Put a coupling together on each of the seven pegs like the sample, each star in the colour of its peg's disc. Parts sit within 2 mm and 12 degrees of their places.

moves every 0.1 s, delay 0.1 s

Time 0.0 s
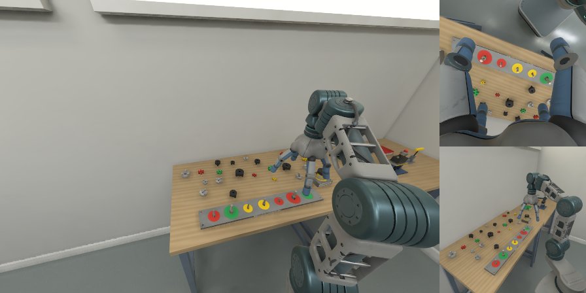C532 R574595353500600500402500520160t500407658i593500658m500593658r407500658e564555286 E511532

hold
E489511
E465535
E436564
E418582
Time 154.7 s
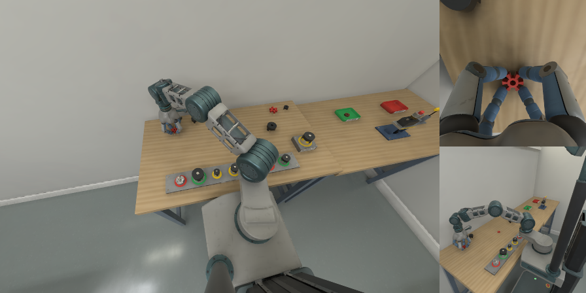C556 R431667393500600500442500419037t500472657i528500658m500528658r472500657e485584349 E488556

Ri488500495m500487494
Rr511500496
Ri490500496
hold
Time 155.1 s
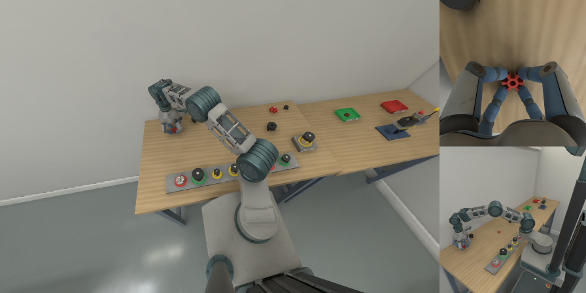C556 R431667393500600500442500419034t500473656i527500656m500527657r473500656e485584349 E488556

hold
R500497500
R501492499500501499500
R502486494500504500500
R503480487500508500500
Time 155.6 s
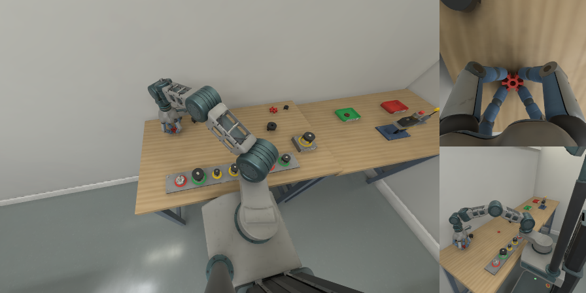C556 R431666393500600500442500419034t500473656i527500657m500527657r473500656e485584349 E488556

R507469474500514500500
R511463461500521500500
R514471448500528500500
R517484439500533499500
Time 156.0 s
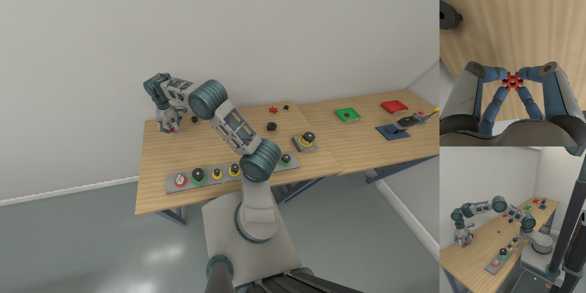C556 R434654383500600500426500432034t500473656i527500657m500527657r473500656e491573342 E488556

R517494435499535499500
R518498434499535500500
R518500434499536500500e526483470
R518500434499536500500
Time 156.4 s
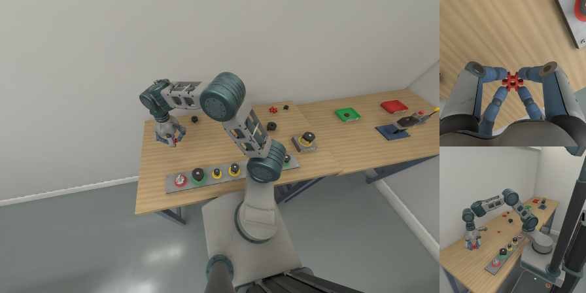C556 R441650356500600501403500476034t500473656i527500657m500527657r473500656e503560327 E488556

R517500434499536500500
R517500436498535500500
R515500443498530499500
R513501453499525499500
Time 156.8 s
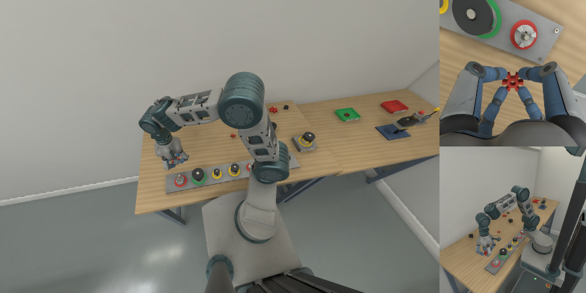C556 R448650329499600501404499528034t500473656i527500657m500527657r473500656e513554316 E488556

R508504467499518500500
R505507480499511500500
R503505491
Rt500503499i493500497m500494498r506500497
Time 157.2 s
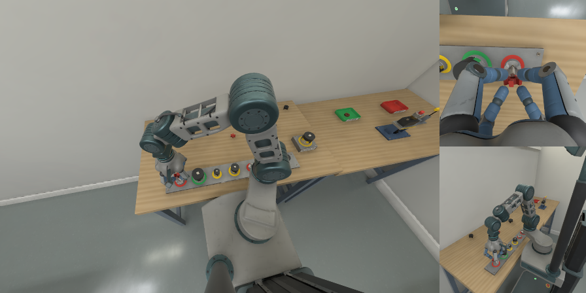C556 R452651314500600500416500554023t500478654i521500654m500520654r479500654e516552311 E488556

Rt500502500i496500499r503500499
Rt500494503i507500504m500508505r493500504
Rt500497502i503500503m500504503r497500503
R500501500t500494503i511500505m500510505r491500505
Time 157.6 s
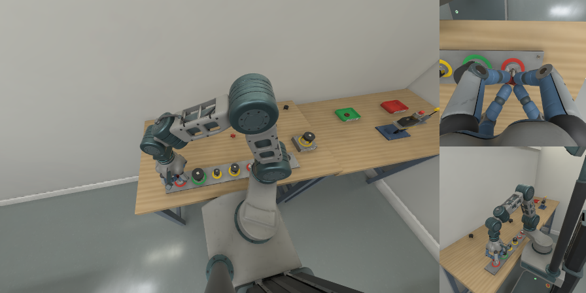C556 R452652313500600500416500554017t500480654i517500653m500516653r483500653e516552311 E488556

Ri507500503
Ri505500502r495500502
Rt500496500i505500500m500506500r494500500
R500499500t500489500i511500500m500512500r488500500
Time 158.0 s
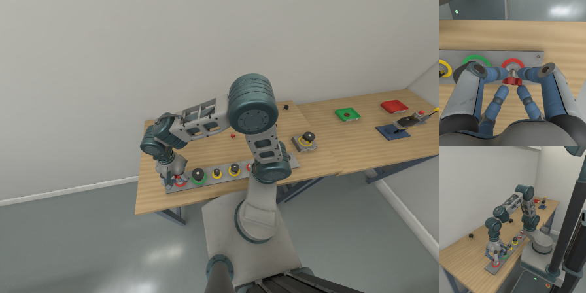C556 R452652313500600500416500554031t500474657i525500657m500524657r476500657e516552311 E488556

hold
R500498500m500507500r493500500
R500497501t500498500
R500497501498500500500
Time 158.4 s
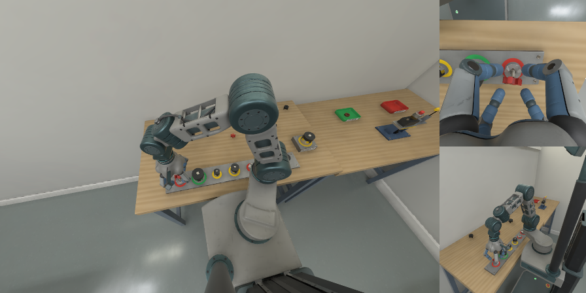C556 R452651313500600500416500554053t500464657i536500658m500536657r464500657e516552311 E488556

R500499501496501500500
R500500502493500500500
R500500504489500499500
R500500505486500499500
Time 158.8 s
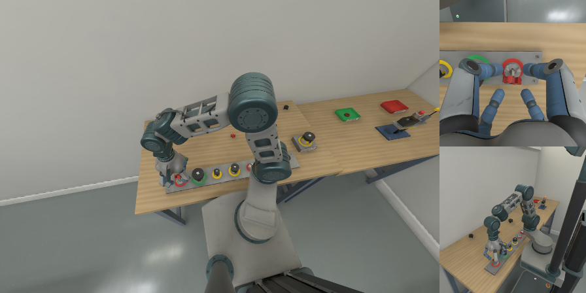C556 R452651313500600496416502554054t500463657i537500658m500536657r464500657e516552312 E488556

R499500506484500499500
R499500506482500499500
R500501506482500499500
R500502506482500499500
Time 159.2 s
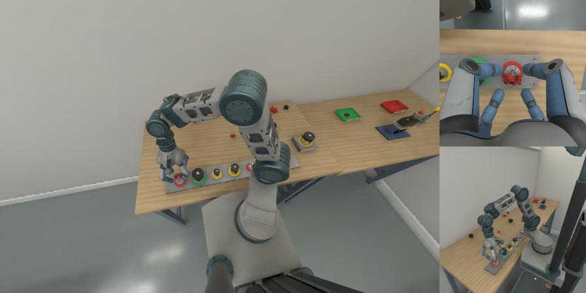C556 R452651315502597476416515552054t500463657i537500658m500536657r464500657e512555321 E488556

R500503506482500499500
R499504506482500499500
R500504506482500499500
R500504505482500499500
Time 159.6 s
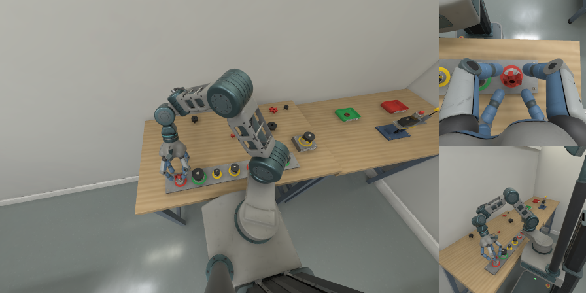C556 R452651317503586449416530546054t500463657i537500658m500536657r464500657e505562333 E488556

R500505505482500499500
R500505505483500499500
R500505504485500500500
R500504502489500500500
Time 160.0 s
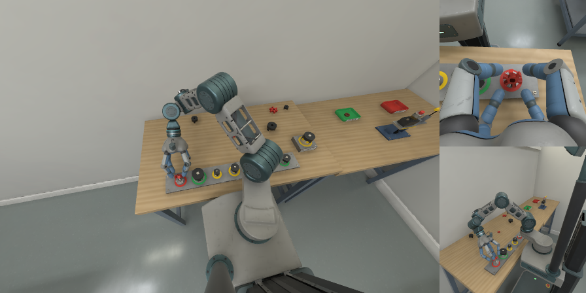C556 R452653318504570429417542537054t500463657i537500658m500536657r464500657e496571346 E488556

R500504499493500499500e490510510
R500504497e495501502
R500504496499500500500e497497499
hold
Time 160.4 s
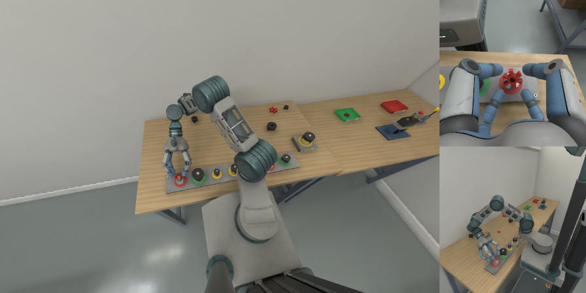C556 R452654318505561421417546532054t500463657i537500658m500536657r464500657e492576351 E488556

hold
hold
R501501497501500500500t500502500i498500500m500499500r501500500
R501502495502500500500t500503500i495500499m500495499r505500499
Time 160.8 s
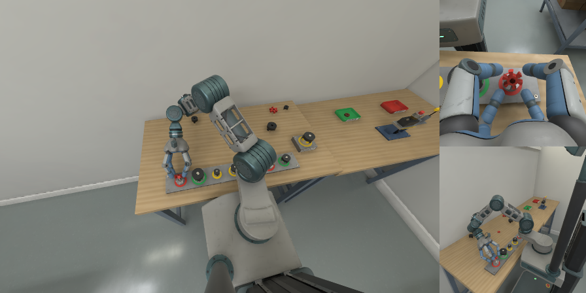C556 R452655318504561421417546531054t500463657i537500658m500536657r464500657e491576351 E488556

R501502495i497500500m500497500r503500500
Rt500503499i495500498m500495499r505500499
R500501499t500501500i499500500m500500501r500500501
R500500499i501500500
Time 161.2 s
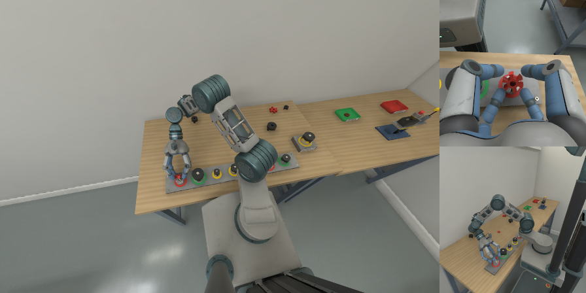C556 R452656316504563422417546532047t500467657i533500657m500533657r467500657e492574350 E488556

Rt500503501i497500501m500496501r504500501
Rt500504501m500495500r505500500
Rt500505500i496500500m500494499r506500499
Rt500501499i499500499m500498499r502500499
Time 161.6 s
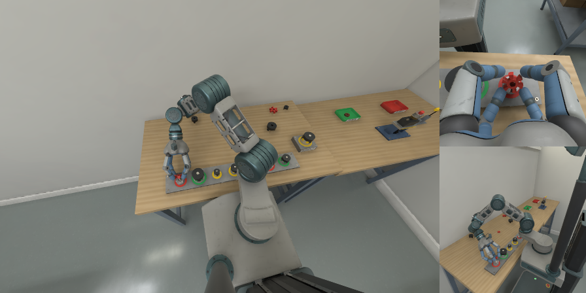C556 R452656316504563422417546532041t500469658i530500657m500530658r470500658e492574349 E488556

Rt500504498i494500498m500493498r507500498
Rt500507497i489500496m500489496r511500496
Rt500509497i486500495m500486495r514500495
hold
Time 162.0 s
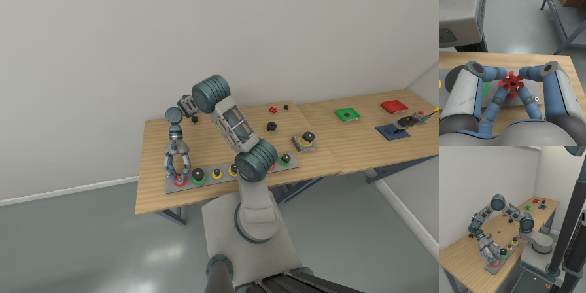C556 R452656316504563422417546532034t500473656i528500657m500526657r473500657e492574349 E488556

Rr513500495
Rt500506498
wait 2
R500499501
R500497502
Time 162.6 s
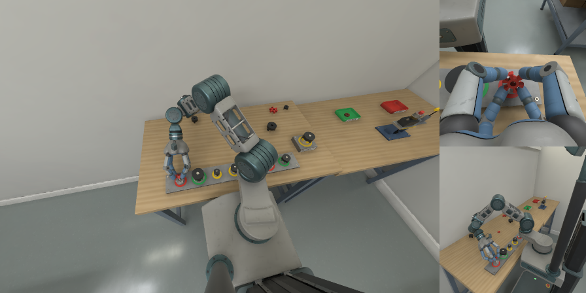C556 R452656316504563422417546532031t500474656i528500657m500524657r474500657e492574349 E488556

R500493502502500501500
R500490502504499502500
R500490500507498502500
R500493498511497503500
